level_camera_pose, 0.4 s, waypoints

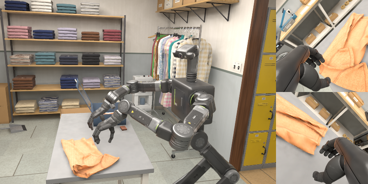R -250 635 1430, 0 100 0, -94 0 -33, 53, tips 15 13 124, 21 80 126, 4 81 125, -12 81 122, -28 83 109. L -156 560 1102, -5 100 0, 100 5 3, 42, tips 15 -18 124, 21 -75 125, 4 -76 126, -13 -76 122, -27 -78 109. Base. Camera 713, 1 26 97, 100 -4 0
R437659608500600500406500467053t500500500i500500500m500500500r500500500l500500500 L461640526495600500600505503042t500500500i500500500m500500500r500500500l500500500 B500500500

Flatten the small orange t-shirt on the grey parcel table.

R429659599500600500405500467053i500501500r500499500 L461640525495600500600505503042t500501501r499501500
